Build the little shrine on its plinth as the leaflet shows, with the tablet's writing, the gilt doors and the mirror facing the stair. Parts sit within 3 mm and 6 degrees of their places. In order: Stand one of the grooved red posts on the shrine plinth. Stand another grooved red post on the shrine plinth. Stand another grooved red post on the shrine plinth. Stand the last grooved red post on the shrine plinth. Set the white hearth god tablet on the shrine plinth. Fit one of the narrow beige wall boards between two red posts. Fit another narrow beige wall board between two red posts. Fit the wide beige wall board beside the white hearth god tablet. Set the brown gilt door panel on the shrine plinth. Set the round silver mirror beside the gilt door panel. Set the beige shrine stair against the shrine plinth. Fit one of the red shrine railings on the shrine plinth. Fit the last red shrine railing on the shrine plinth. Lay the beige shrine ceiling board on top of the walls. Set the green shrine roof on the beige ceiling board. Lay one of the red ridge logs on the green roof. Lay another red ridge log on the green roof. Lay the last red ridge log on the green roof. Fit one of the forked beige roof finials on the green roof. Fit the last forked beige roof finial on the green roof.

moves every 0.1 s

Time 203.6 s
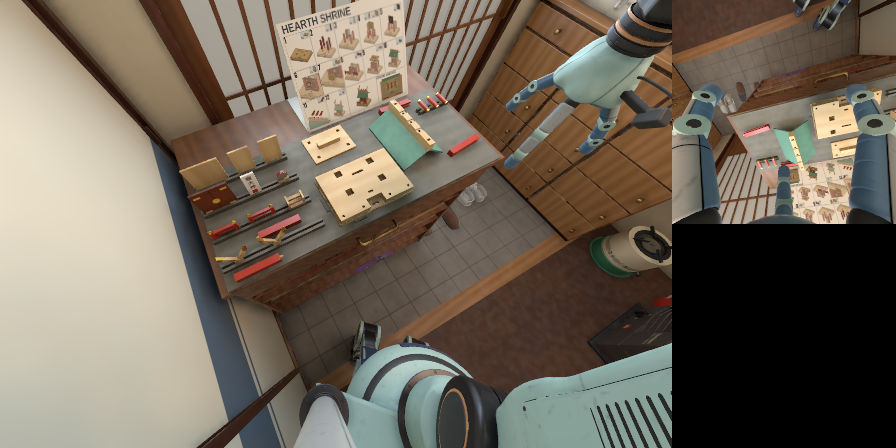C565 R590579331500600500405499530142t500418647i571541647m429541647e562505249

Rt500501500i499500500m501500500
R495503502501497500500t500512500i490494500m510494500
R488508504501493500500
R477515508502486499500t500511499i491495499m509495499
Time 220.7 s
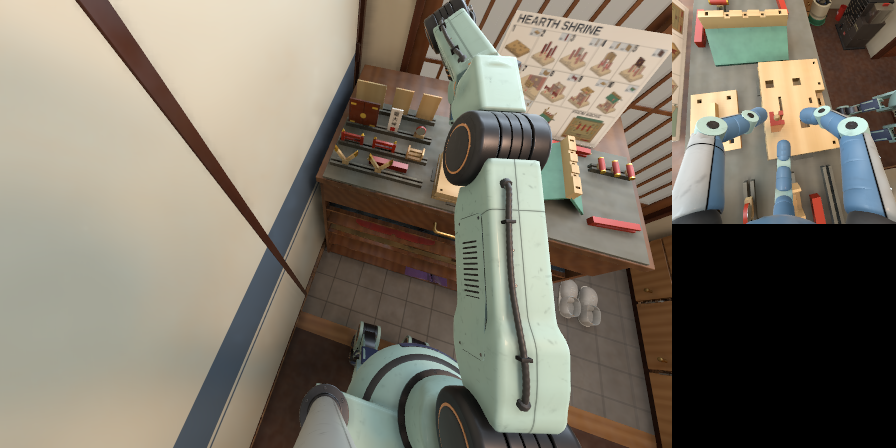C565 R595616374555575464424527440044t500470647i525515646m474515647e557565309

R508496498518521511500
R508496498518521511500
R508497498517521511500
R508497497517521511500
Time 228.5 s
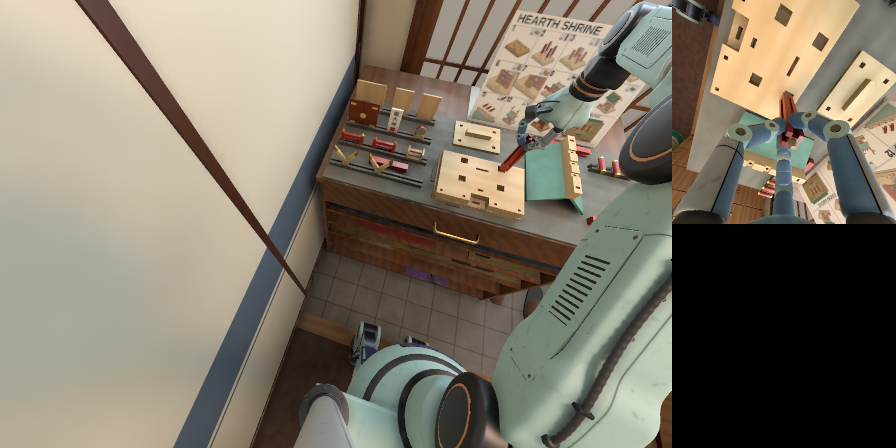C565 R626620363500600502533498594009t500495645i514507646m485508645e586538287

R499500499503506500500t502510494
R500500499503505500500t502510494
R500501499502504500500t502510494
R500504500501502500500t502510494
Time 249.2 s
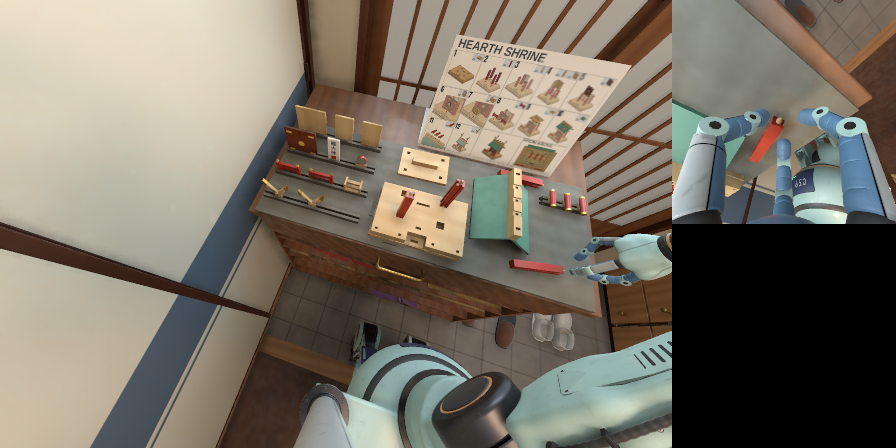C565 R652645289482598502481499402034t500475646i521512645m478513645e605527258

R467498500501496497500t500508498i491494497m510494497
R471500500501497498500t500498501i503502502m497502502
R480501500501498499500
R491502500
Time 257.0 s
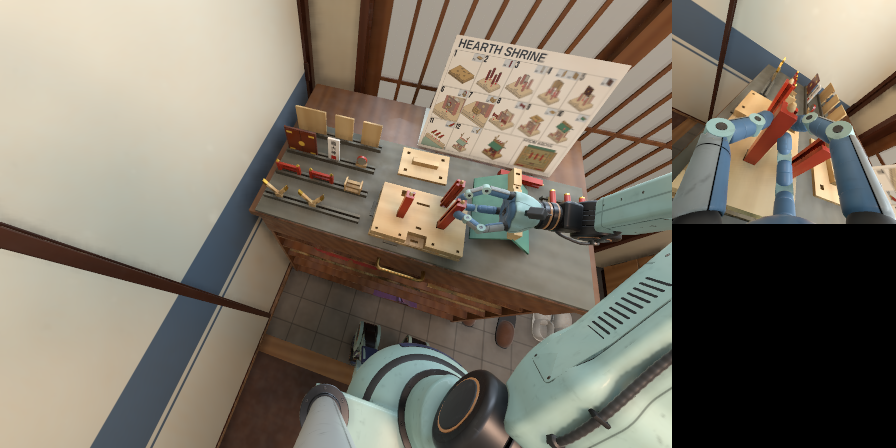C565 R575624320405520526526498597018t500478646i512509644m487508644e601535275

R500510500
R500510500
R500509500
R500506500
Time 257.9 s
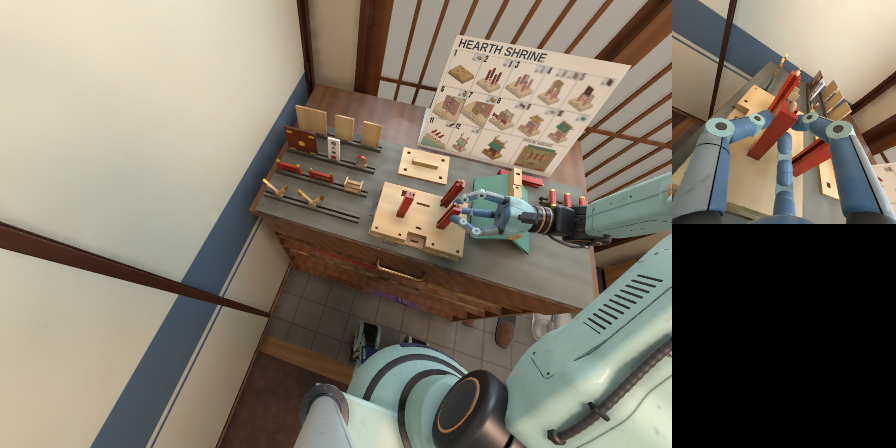C565 R575628320405520526526499597019t500477646i512509644m487509644e602539277

Rt500496500i504502500m496502500
R500500500500499500500t500493500i511505501m490505501
Rt500492500i511505502m488506502
Rt500497500i509504502m491504502
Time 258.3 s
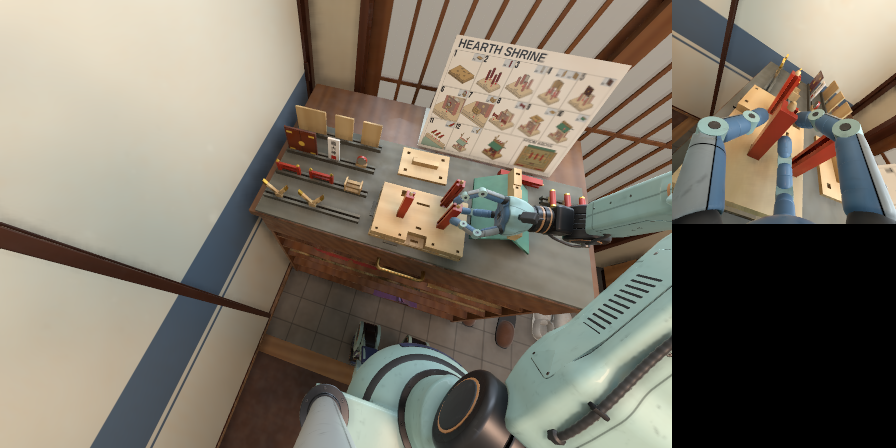C565 R575628320405520525525499597032t500471646i518512645m482512644e602539277

Ri505502501
Rm498501501
Ri502501500
hold
R500499499m499500500
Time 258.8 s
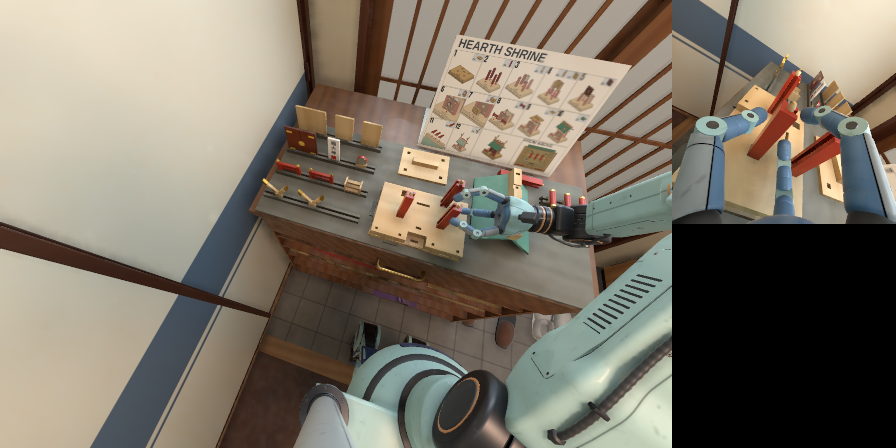C565 R575628320405520525525499597044t500470646i526515646m475515646e602539277

R503497498
R509494497
R516490497498500500500
R522486497495500500500
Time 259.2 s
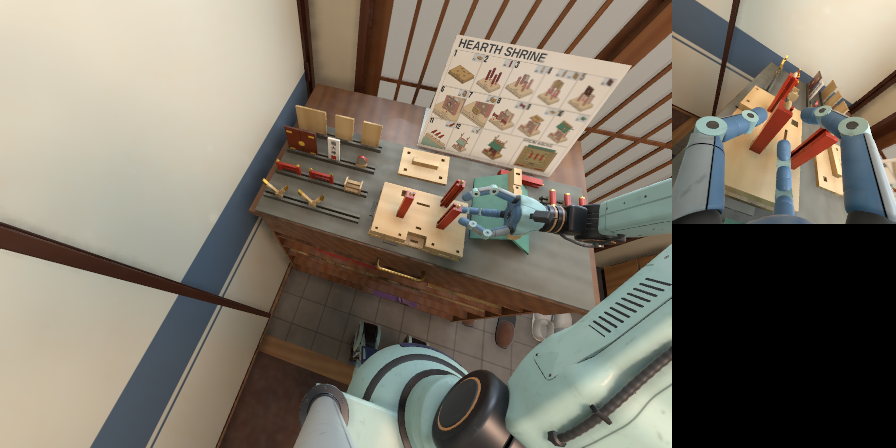C565 R580625318405521525525501597044t500470646i526515646m474515646e603538275

R523488500488501499500
R520494507479501499500
R519498511473502498500
R518500512472503497500
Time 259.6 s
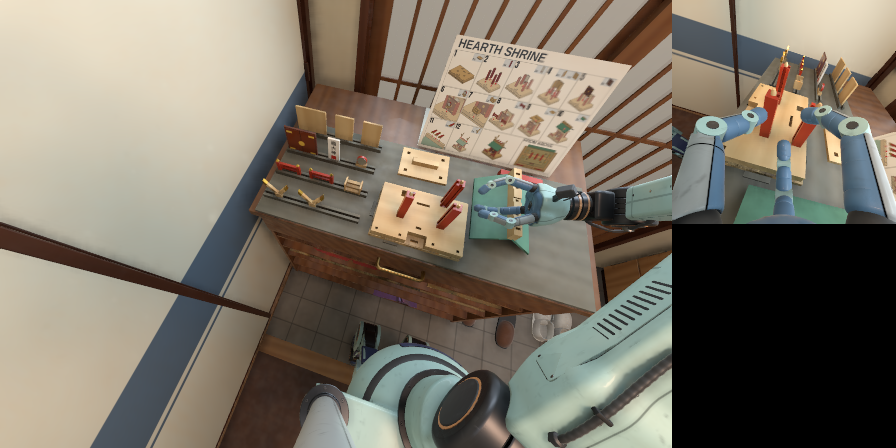C565 R589623321406530518528531591044t500470646i526515646m474515646e604537274

R518500512472504497500
R518500512472506496500
R518500512473507495500
R518500511474508494500
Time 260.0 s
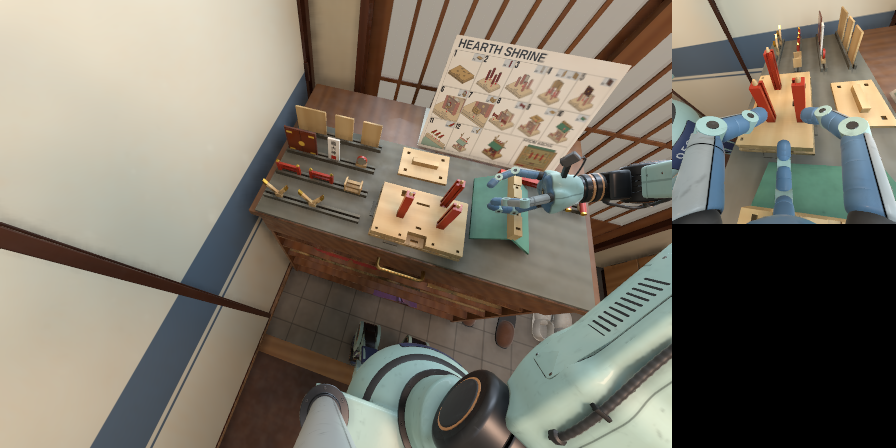C565 R597623326410542511538563568044t500470646i526515646m474515646e604539275

R518500511474509494500
R518500512474510494500
R518501512474511493500
R517501511475512492500
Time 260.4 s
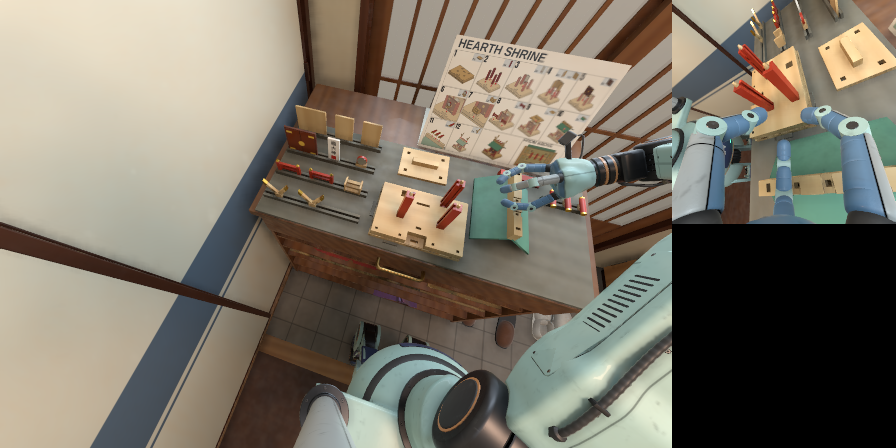C565 R605624331416554505553579532044t500470646i526515646m474515646e604541277

R517500511476513491500
R518500512477514491500
R517501512478515491500
R517501511478516490500
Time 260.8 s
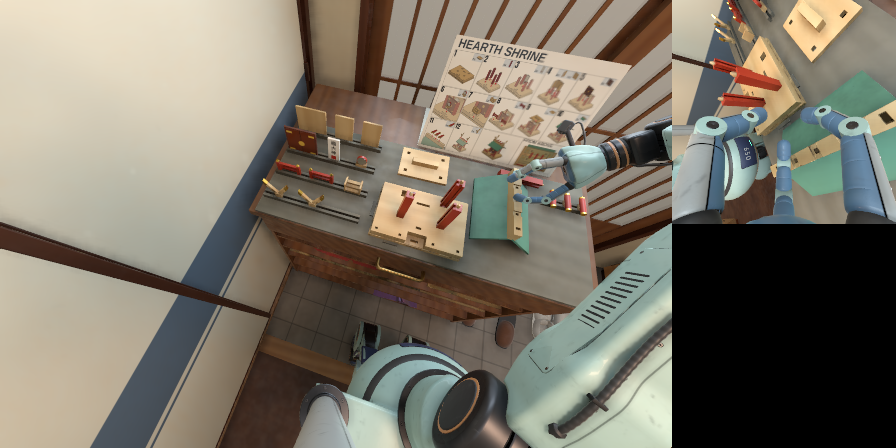C565 R612624335424565501565576497044t500470646i526515646m474515646e605544280

R518500511479517490500
R518500511480517490500
R517501511481518490500
R517501511483520489500
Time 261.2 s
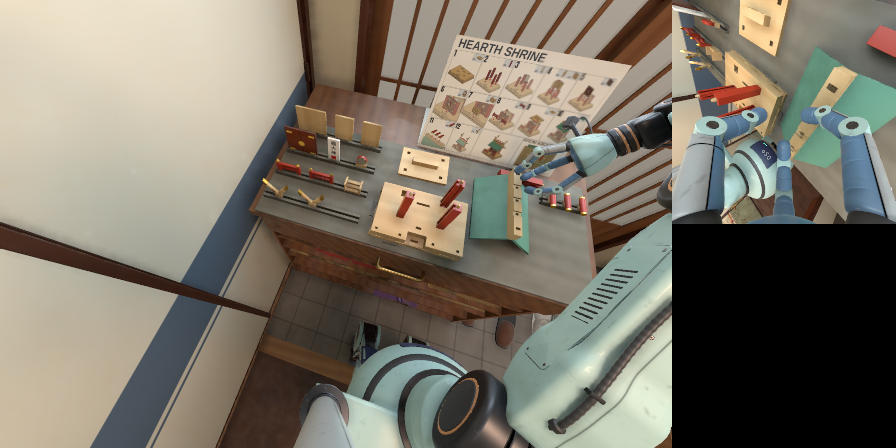C565 R621625341436577498568556453044t500470646i526515646m474515646e605547282

R517502511484521489500
R517504511484521489500
R517507512485522489500
R517508512486522489500
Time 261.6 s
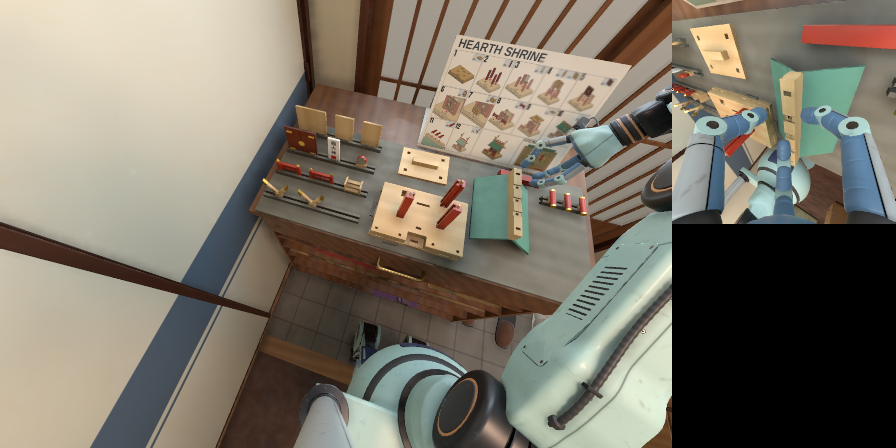C565 R629627346448585497555531422044t500470646i526515646m474515646e605551284

R517509510487523489500
R518510511488524488500
R517512511490524488500
R517514511491525489500
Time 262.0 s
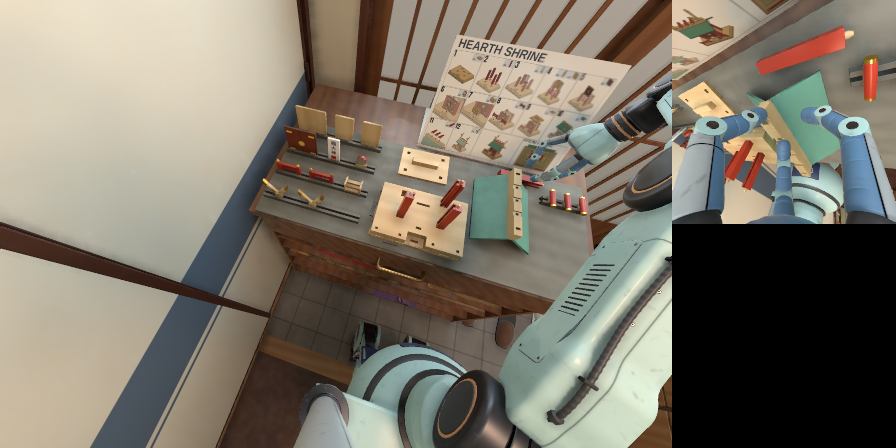C565 R637632351462593498526509404044t500470646i526515646m474515646e606555287

R517514511492526489500
R517515511494526489500
R517516511495526489500
R516515511496526490500
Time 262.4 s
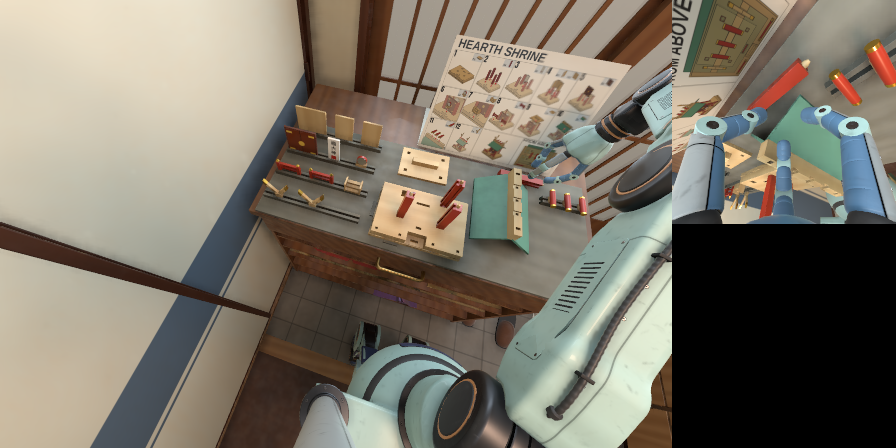C565 R645639355477597501487498401044t500470646i526515646m474515646e606559289

R514514509497522492500
R510511506498516494500
R506507504499509496500
R502503502500504498500
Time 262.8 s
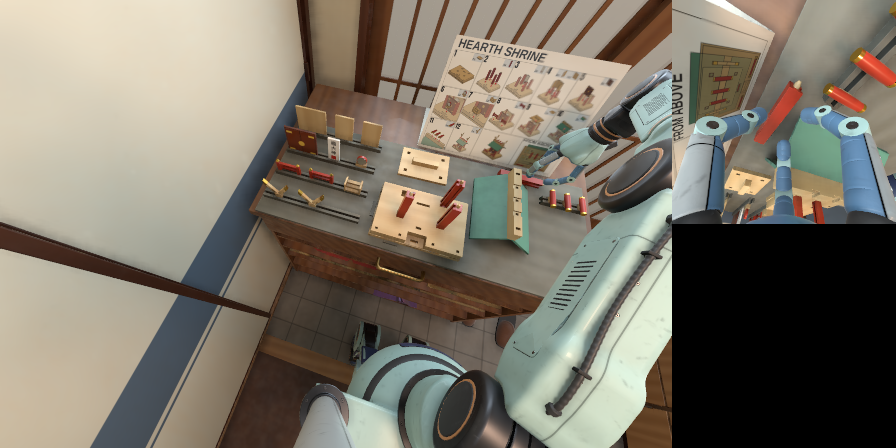C565 R649643358484599502467497406044t500470646i526515646m474515646e606562290

hold
hold
hold
hold
R499502499t500502500i498499500m502499500
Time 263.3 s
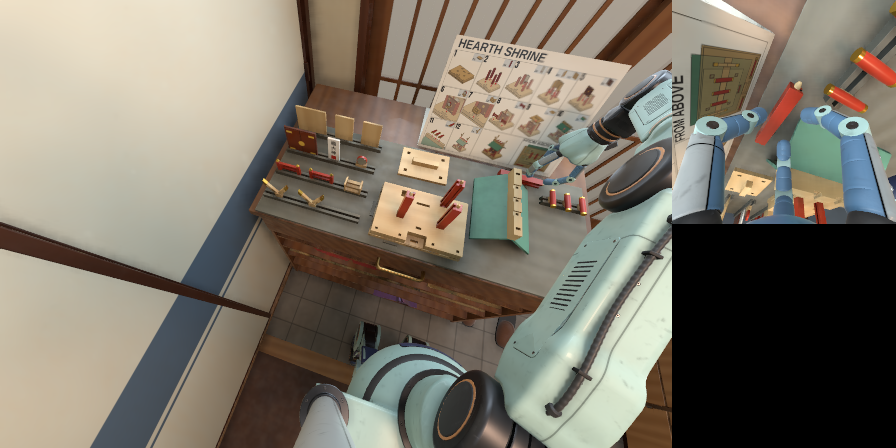C565 R649643358485599503466497406044t500470646i526515646m474515646e605561290

R497504498501500500500t500506499i493496498m508496498
R497507499t500502499i498498499m503499499
R499509500t500507498i492495497m508495497
R500511501t500499501i502501502m498501502
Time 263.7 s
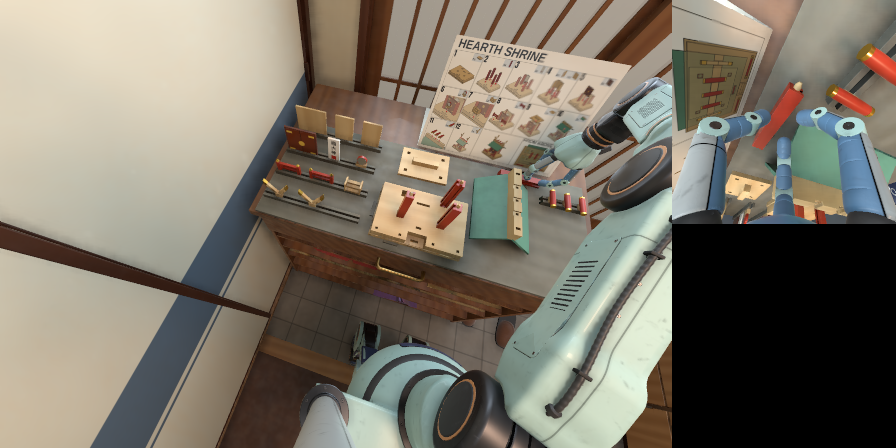C565 R648647358484599503466498406031t500475645i520512644m480511645e605560290

R500510501i502501502m497501502
R499509500
R499507500
R501504501
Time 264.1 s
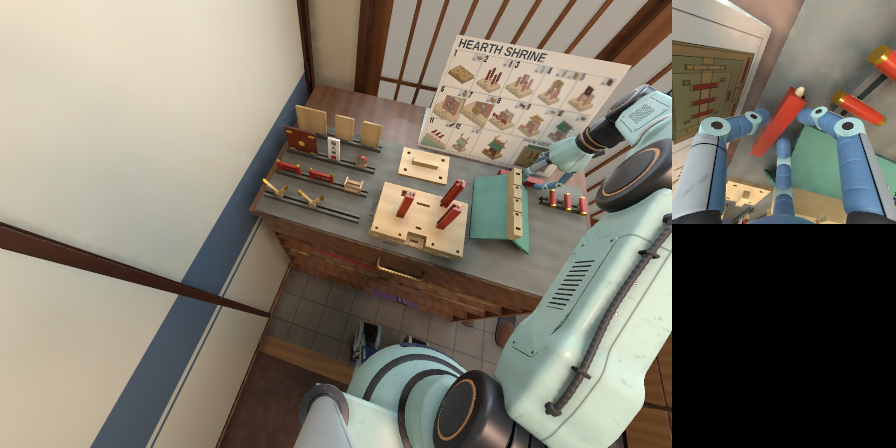C565 R648650358484599503466498406038t500473647i523513647m477513647e605562290

R502501503
R502500503
R501500503
R500502501
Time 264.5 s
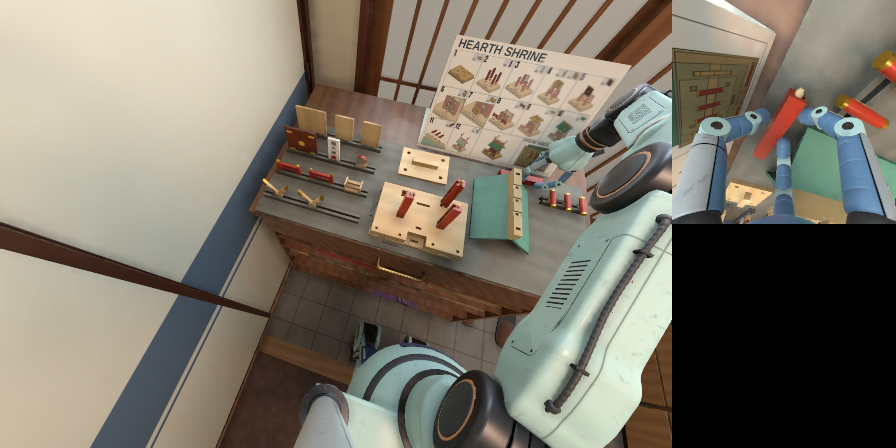C565 R648650359484599503466498406038t500473647i523513647m476513647e606564291

R500503500501500499500
R499504499502500499500
R499504498502500499500
R500503499
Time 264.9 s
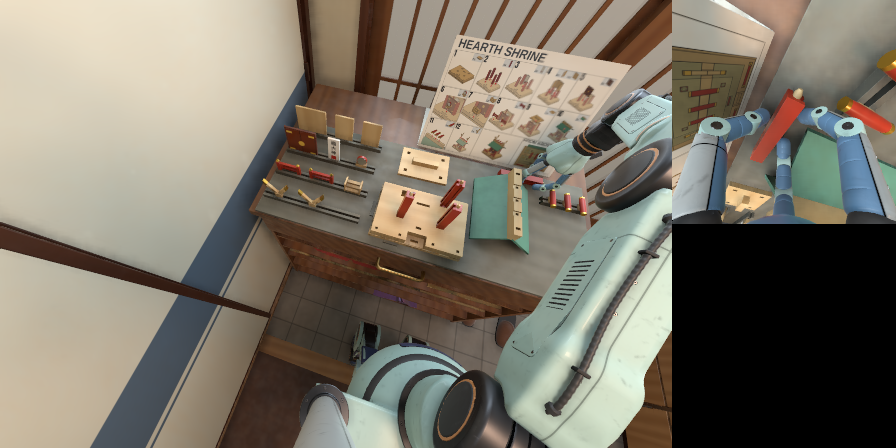C565 R648652359486599506466500406038t500473647i523513647m476513647e605562291

hold
hold
hold
Rt500505500i495498500m505498500
hold
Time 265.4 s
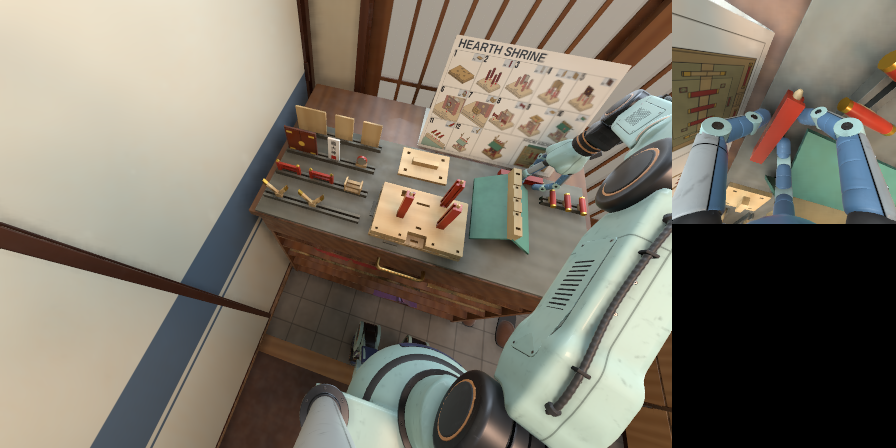C565 R648652359486599506466501406034t500475647i522513647m478513647e605562290

Rt500505500i495497500m505497500
Rt500503499i497498499m504498499
Rt500507497i492495496m509494496
Rt500512495i487492493m514491492
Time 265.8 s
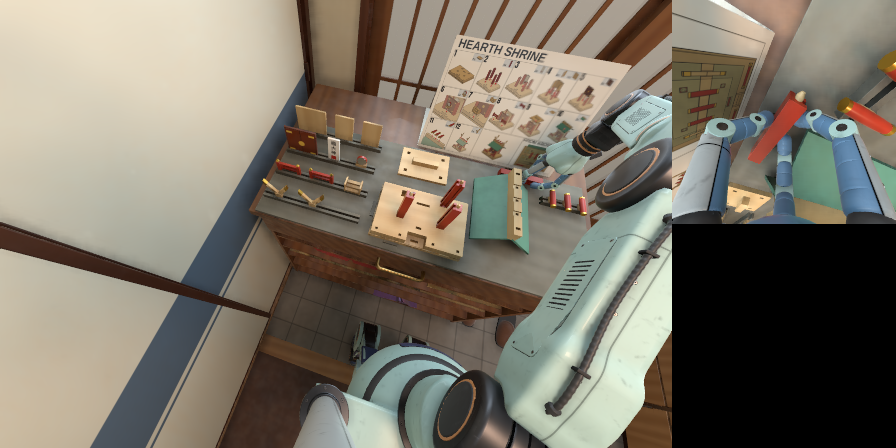C565 R648652359486599506466501406024t500478646i516510645m484511646e605562290

Rt500512494i486491492m514491492
Rt500514494i489491494m510492494
Rt500515494i494491496m505492497
Rt500514494i497490497m502491498
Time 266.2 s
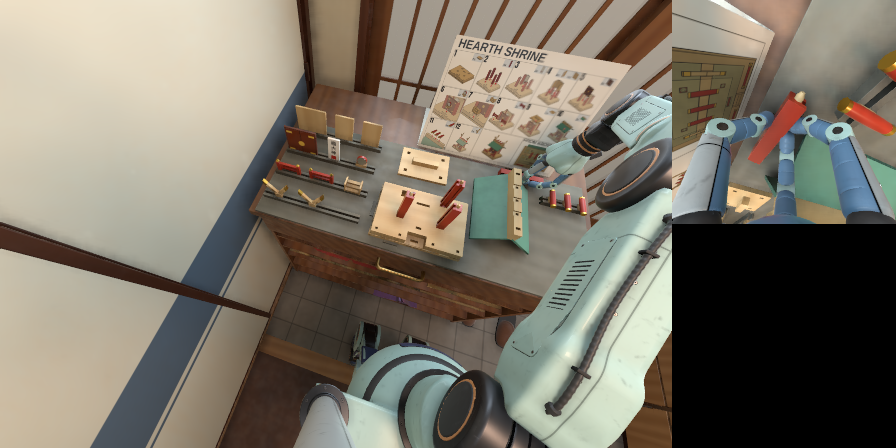C565 R648652359486599506466500406016t500479646i509510643m491510643e605562290

Rt500513495i498489497
R500496500t500512495i499489497m500491498
R501489500i501490498m499492499
R500478499500498500500t500511495i503491499m497493500
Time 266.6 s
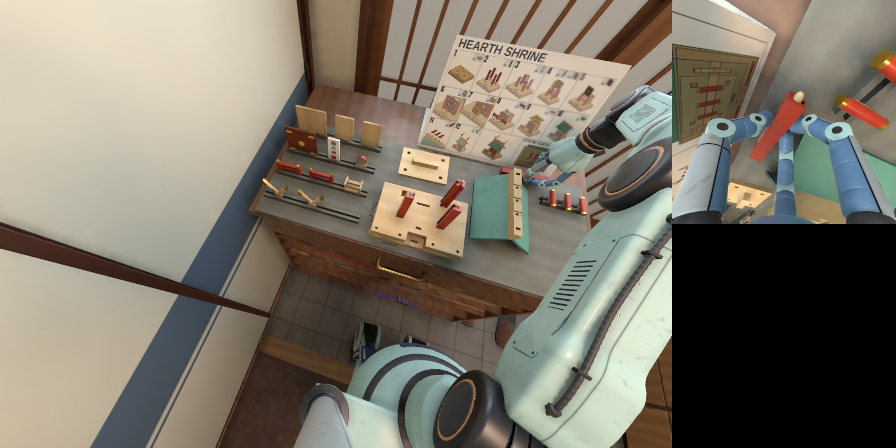C565 R648649359486599506466500406016t500478646i510509644m490509644e605561290

R499465499500494500500t500510496i504492500m496494501
R498454498499489499500i505493500m495494501
R497450497498485499500t500510496
R495458497497481499500t500509496i504494500m496495500
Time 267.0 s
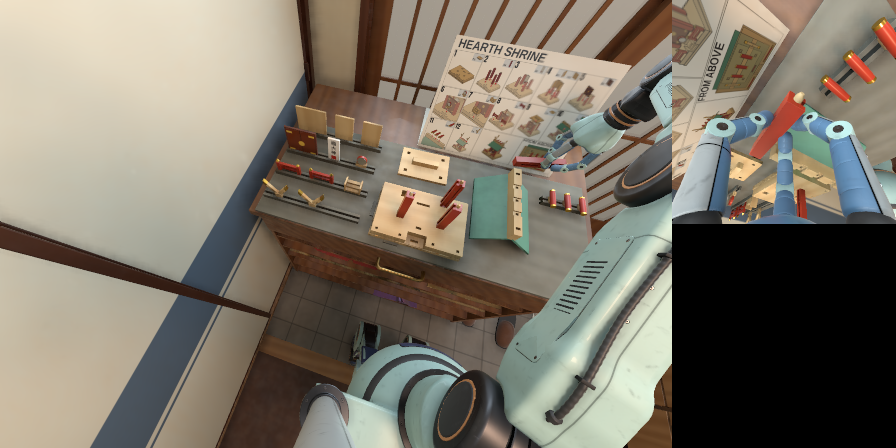C565 R647629358487599502484500401019t500478647i512509644m488509645e603554288

R494475497495475499500i503495500
R493489496495472500500
R493494496495471500500i501494499m498494499
R493494496495471500500t500511495i500493498m500493498
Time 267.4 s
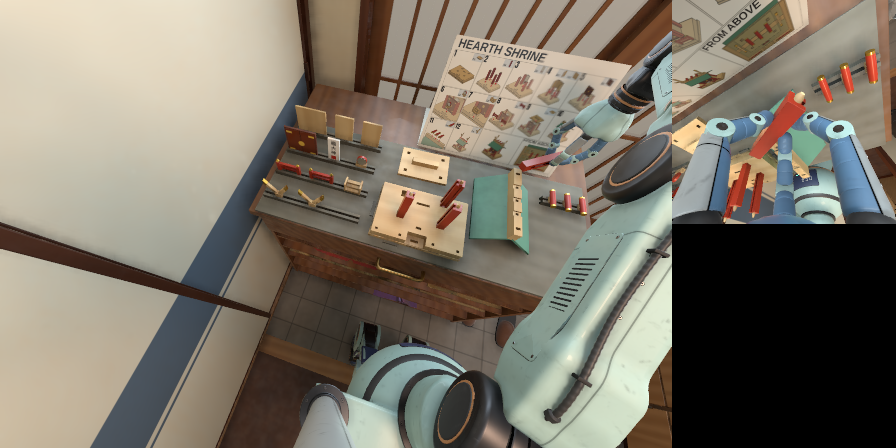C565 R644624355490599490526493404020t500478646i513509645m487509645e601555290

R493495496495471501500t500512495i500492498
R493496496495472502500t500513495i499492498m501492498
R493495496494472502500t500514494i498491497
R493495495494471502500m501491498
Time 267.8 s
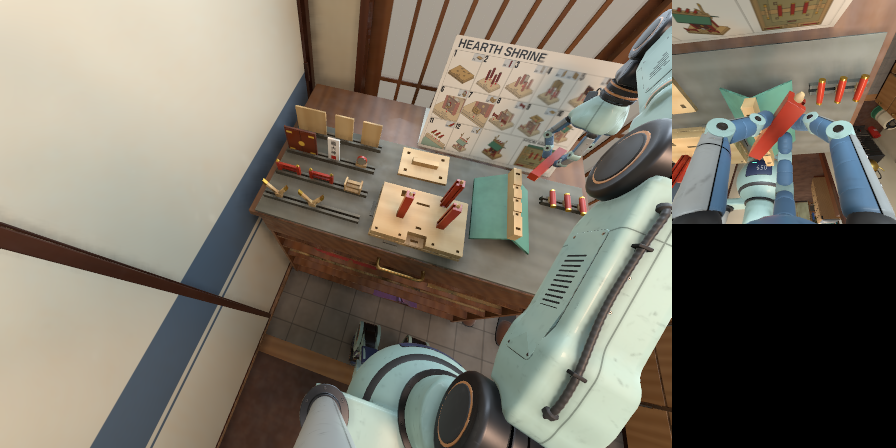C565 R641622353494597478564487425019t500478646i513509645m487509645e598557293

R493495496494471503500t500513494
R493495496493471504500i499491497m500492498
R493495496493472504500
R493495495493472505500
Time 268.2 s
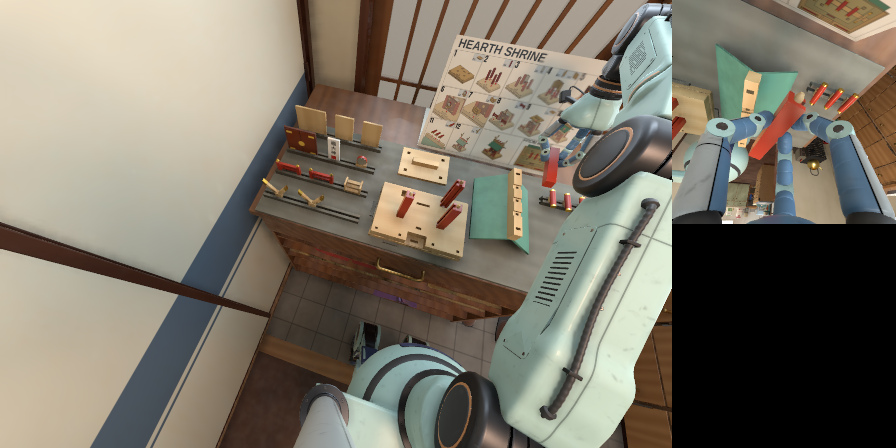C565 R639620351500595469588486455019t500478646i513509645m487509645e595558295

R493494495493472505500
R492495496492473505500
R492495496492473506500
R493496495491472507500t500514494i498490497m501491498
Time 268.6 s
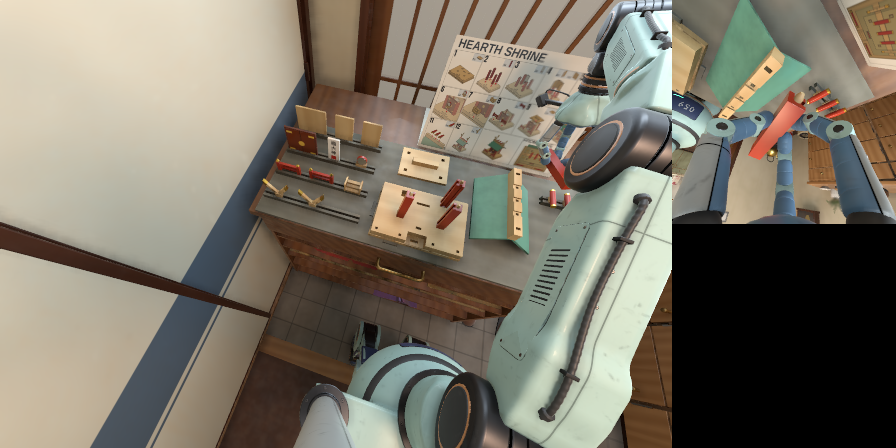C565 R636617349508591460600492503019t500478646i513509645m487509645e591556296

R493495495491473506500
R493495495491474507500
R492494496490473507500
R493495496489474507500
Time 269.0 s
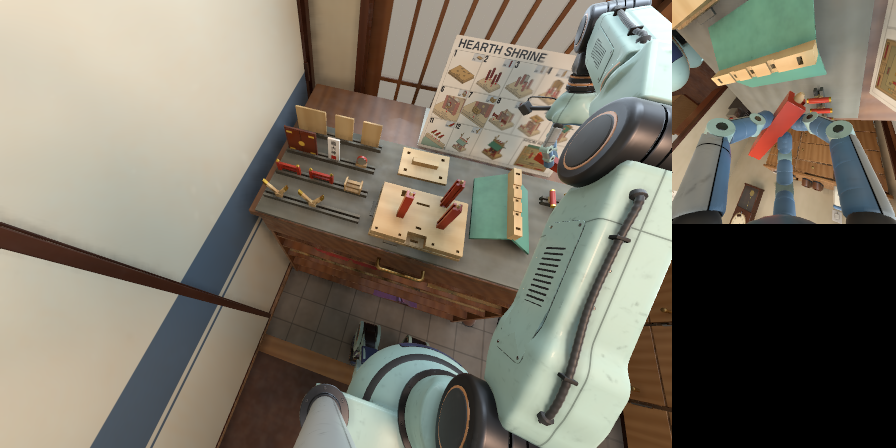C565 R633615347518586452590506543019t500478646i513509645m487509645e587553297

R493495496489474508500i499491498m500492498
R493495495489475509500
R492495495488475508500
R492496495487475508500t500512495i500492498
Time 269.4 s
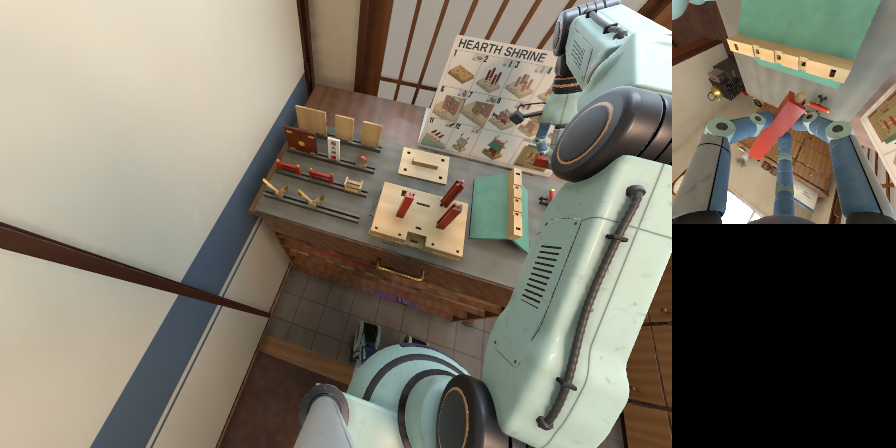C565 R630612344527580446565526571019t500478646i513509645m487509645e582550297

R493495495487476509500m499493499
R493495495487475510500
R492495495486476509500
R492494495485476509500t500511495i501493498
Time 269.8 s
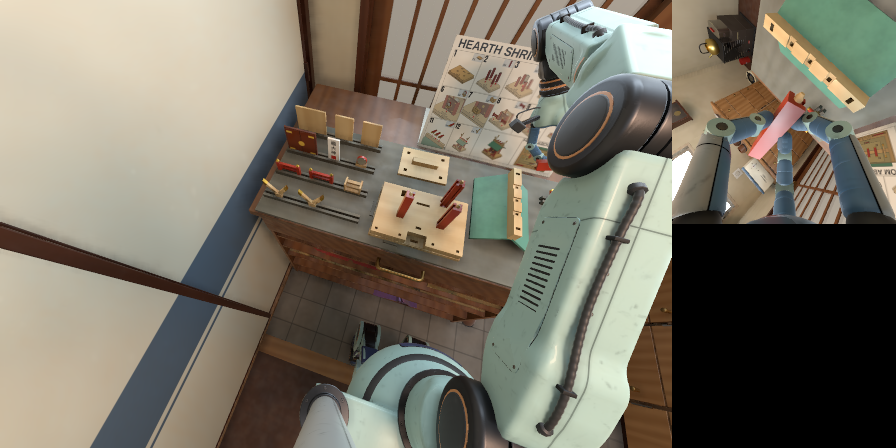C565 R627610342538573443531549582019t500478646i513509645m487509645e578546297

R492495496485477509500
R493495495485478509500m499494499
R493495495484478510500t500512495i500492498m500493498
R492495495483478510500t500514494i498491497m501492497
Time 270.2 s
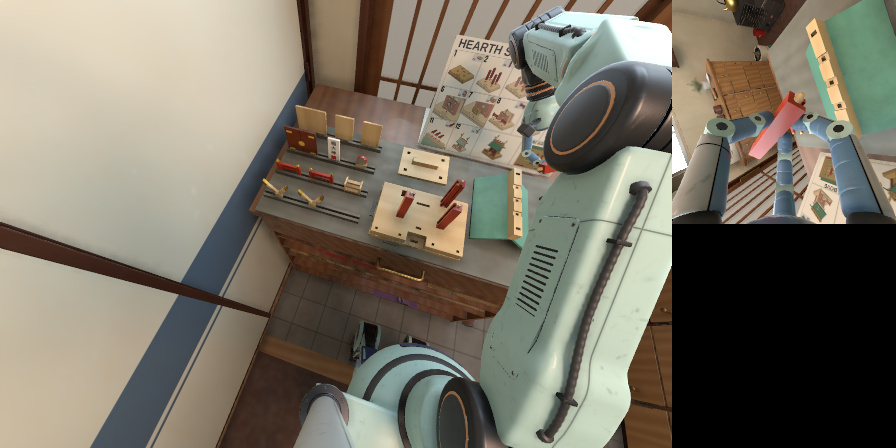C565 R624608340548565441495569572019t500478646i513509645m487509645e573542296

R492495495483478509500i498490497m502491497
R492495495483479509500
R492495495482480509500t500515493i497489496m502490497
R493495495481480509500
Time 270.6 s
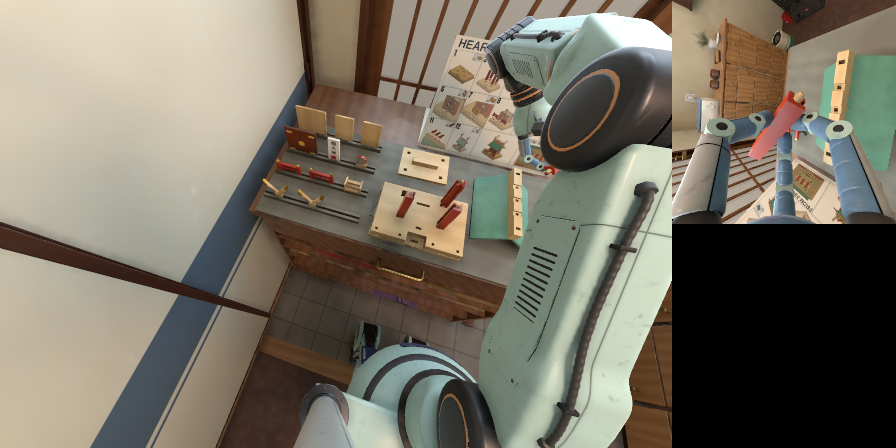C565 R621605337558557442465582545019t500478646i513508645m487509644e569538294

R493496495480480508500
R492495495480480508500m501490497
R492495495480481509500m501490498
R492495494479482508500
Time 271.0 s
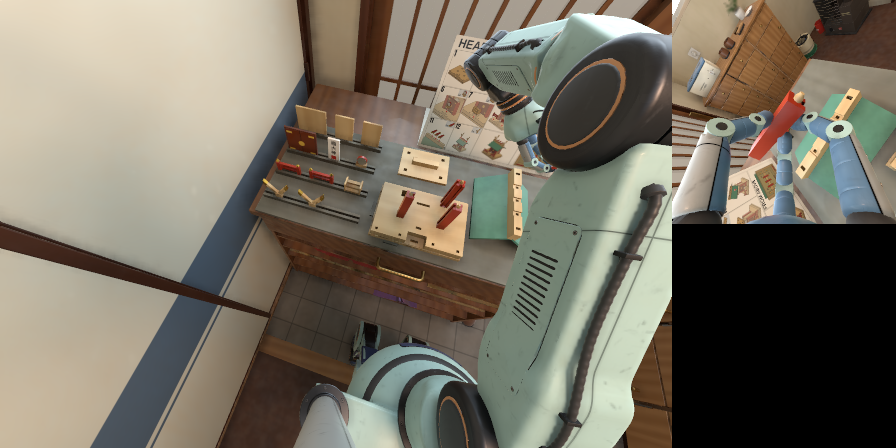C565 R618603335569548445446584506019t500478646i513508645m487509645e565535292

R492495494478482508500
R492495494478482508500
R493495494477483507500i498490497m501491497
R493495495477484506500
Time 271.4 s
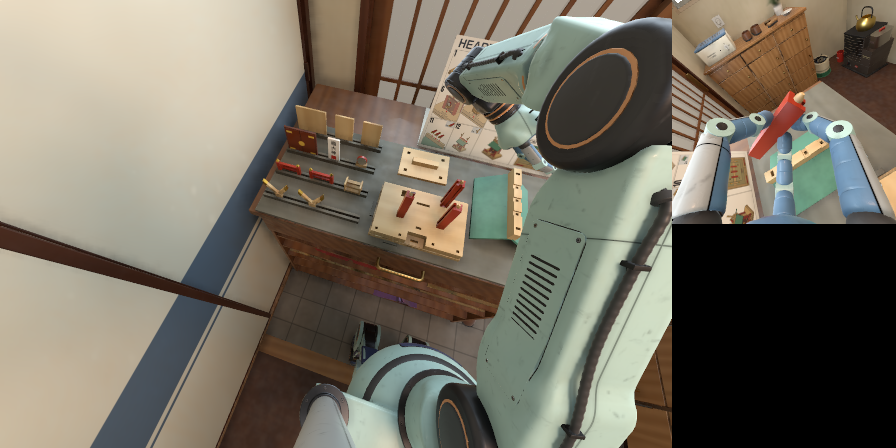C565 R615600333578538450442572463019t500478646i513508645m487509645e561531290

R492495495476484506500
R492495494476485506500t500514494i499491497m500492498
R492495494476485505500i499490497
R492495494476486505500m500491498
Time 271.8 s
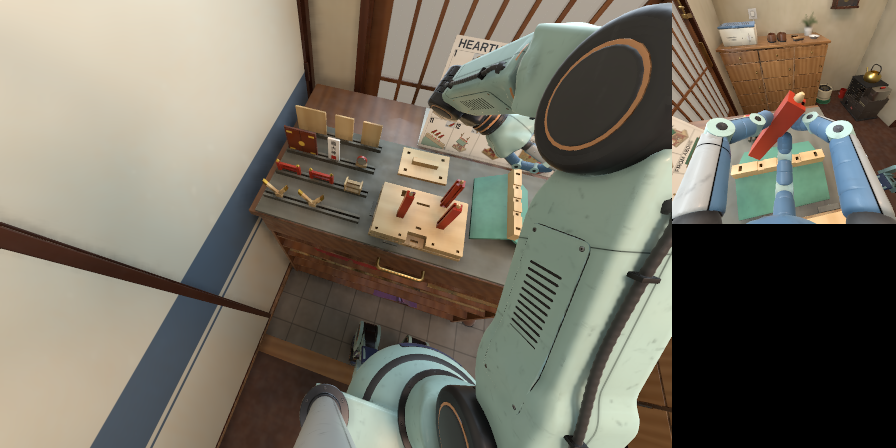C565 R612598330586528458450547428019t500478646i513508645m487509645e558528287

R492495494475486504500
R493495494474486504500
R493495494474487503500
R494495494478490502500
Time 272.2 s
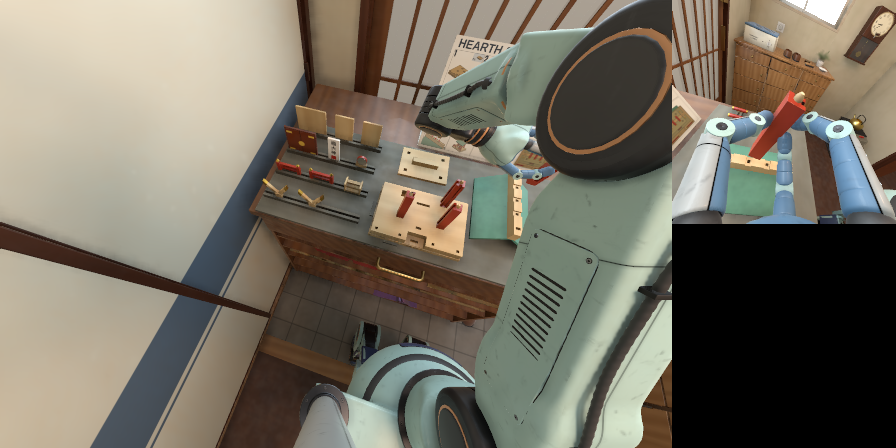C565 R609595328593518467465512407019t500478646i513508645m487509645e555525284

R495497496484493501500
R497498498490496501500
hold
R500500500
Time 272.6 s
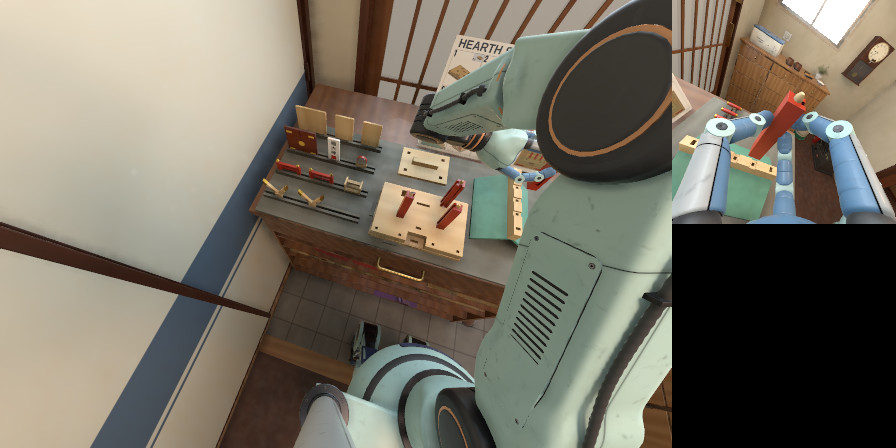C565 R608594327594515470470500405019t500478646i513508645m487509645e553524283

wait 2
B500501500
R500500500500499500500 B500504500
B499509500
B499514500
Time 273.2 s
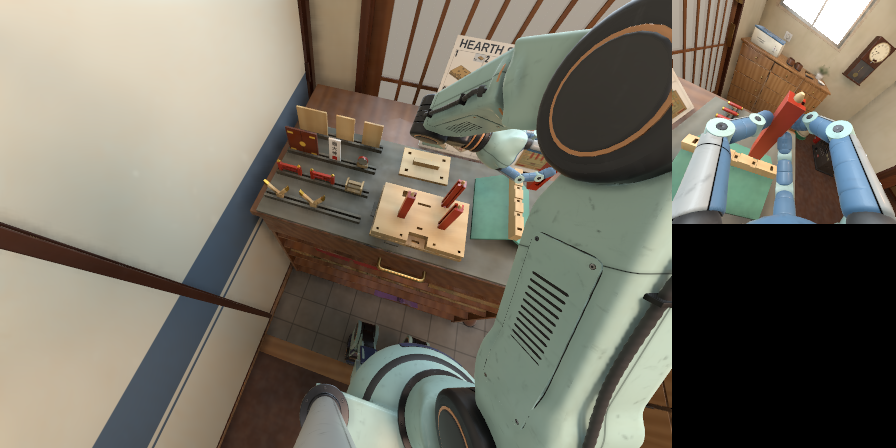C565 R608595327594515471471500404019t500478646i513508645m487509645e553524283

B499519500
B499522500
B499526500
B499529500
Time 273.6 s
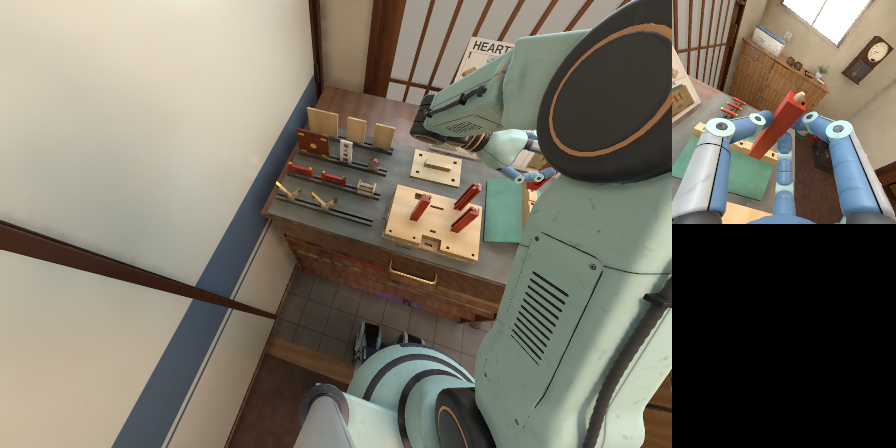C565 R608595327594515471471500404019t500478646i513508645m487509645e553524283

B499532500
B499534499
B499536499
B498537500
